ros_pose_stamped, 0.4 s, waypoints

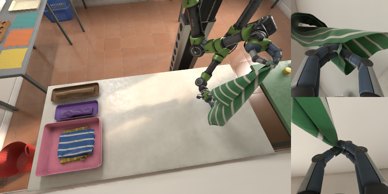R 576 -45 640, 97 -17 18, 11 94 31, 0, tips 0 -3 146, 12 4 147, -12 6 147. L 553 -46 201, 78 0 63, 63 1 -78, 0, tips 0 7 140, 12 -10 143, -12 -10 143. Base. Camera 844 -563 1057, -44 6 -90, 16 99 -1
right_pose: {position: {x: 0.5764, y: -0.0449, z: 0.6399}, orientation: {x: 0.159, y: 0.621, z: 0.056, w: 0.766}}
right_gripper: {position: 0.0000}
right_thumb: {thumb_x: 0.0000, thumb_y: -0.0034, thumb_z: 0.1459}
right_index: {index_x: 0.0115, index_y: 0.0042, index_z: 0.1471}
right_middle: {middle_x: -0.0115, middle_y: 0.0062, middle_z: 0.1474}
left_pose: {position: {x: 0.5525, y: -0.0460, z: 0.2009}, orientation: {x: -0.305, y: 0.307, z: -0.635, w: 0.640}}
left_gripper: {position: 0.0000}
left_thumb: {thumb_x: 0.0000, thumb_y: 0.0068, thumb_z: 0.1397}
left_index: {index_x: 0.0115, index_y: -0.0101, index_z: 0.1428}
left_middle: {middle_x: -0.0115, middle_y: -0.0103, middle_z: 0.1429}
base: {forward: 0.0000, left: 0.0000, turn_left: 0.000}

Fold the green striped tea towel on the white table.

right_pose: {position: {x: 0.5766, y: -0.0450, z: 0.6399}, orientation: {x: 0.159, y: 0.621, z: 0.056, w: 0.766}}
right_thumb: {thumb_x: 0.0000, thumb_y: 0.0156, thumb_z: 0.1346}
right_index: {index_x: 0.0115, index_y: -0.0110, index_z: 0.1394}
right_middle: {middle_x: -0.0115, middle_y: -0.0096, middle_z: 0.1396}
left_pose: {position: {x: 0.5544, y: -0.0463, z: 0.1990}, orientation: {x: -0.305, y: 0.306, z: -0.635, w: 0.640}}
left_thumb: {thumb_x: 0.0000, thumb_y: 0.0018, thumb_z: 0.1392}
left_index: {index_x: 0.0115, index_y: -0.0031, index_z: 0.1418}
left_middle: {middle_x: -0.0115, middle_y: -0.0034, middle_z: 0.1419}
base: {forward: 0.0000, left: -0.0001, turn_left: 0.000}
